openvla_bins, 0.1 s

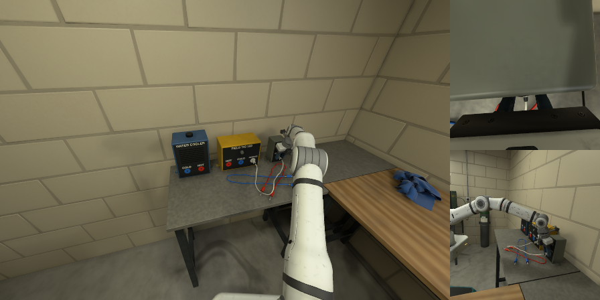R 357 45 978, -7 64 77, 97 -14 21, 34. Base. Camera 1488, 0 -84 -54

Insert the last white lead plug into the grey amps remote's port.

129 130 127 135 126 130 79 128 128 128
